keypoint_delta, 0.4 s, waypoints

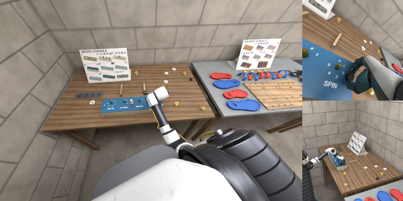R 58 631 492, 0 100 0, 12 0 99, 31, tips 14 23 124, 24 69 125, 6 69 125, -10 40 62, -22 39 56. Base. Head -25 52. Camera 704, 0 79 61, 100 0 0

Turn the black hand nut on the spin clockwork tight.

R499500500543501510456500490t500500500i500500500m500500500r500500503l501499503 B500500500 E501500
